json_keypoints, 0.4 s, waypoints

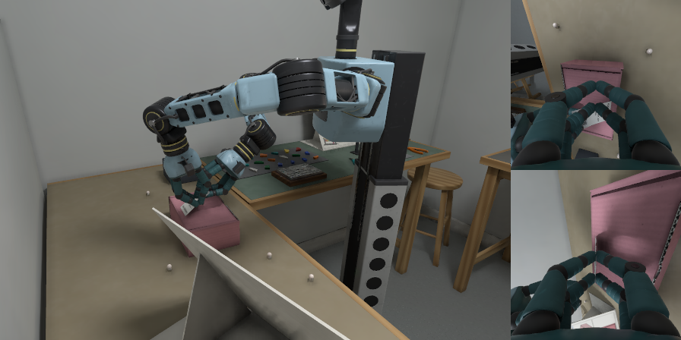R 468 217 130, 71 31 -64, -58 -26 -77, 0, tips 18 -5 131, 19 5 131, -19 4 130, -19 -7 130. L 482 307 151, -24 -11 -96, 88 39 -27, 0, tips 19 6 131, 19 -7 131, -19 -7 131, -19 6 131. Base. Camera 362 1050 521, -4 -93 -37, -100 3 1
{"right": {"points": [383.0, 179.3, 206.5, 473.5, 219.1, 137.8, 461.9, 213.9, 122.4], "thumb": [18.4, -5.5, 130.6], "index": [18.6, 5.5, 130.7], "middle": [-18.6, 4.2, 130.0], "ring": [-18.6, -7.0, 130.0]}, "left": {"points": [511.3, 320.3, 266.4, 490.8, 311.4, 148.1, 473.2, 303.6, 153.4], "thumb": [18.6, 6.2, 130.8], "index": [18.6, -6.6, 130.7], "middle": [-18.6, -7.2, 131.1], "ring": [-18.6, 5.5, 131.2]}, "base": [0.0, 0.0, 0.000]}

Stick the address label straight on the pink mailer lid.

{"right": {"points": [370.5, 173.1, 184.0, 460.7, 212.7, 114.9, 449.0, 207.5, 99.5], "thumb": [18.4, 7.4, 124.3], "index": [18.6, -12.9, 120.7], "middle": [-18.6, -10.9, 121.9], "ring": [-18.6, 9.5, 121.2]}, "left": {"points": [537.5, 246.0, 225.0, 524.2, 239.6, 105.5, 506.2, 231.8, 109.7], "thumb": [18.6, 3.8, 129.8], "index": [18.6, -2.1, 128.7], "middle": [-18.6, -3.0, 129.3], "ring": [-18.6, 1.0, 129.2]}, "base": [0.0, -0.1, 0.000]}
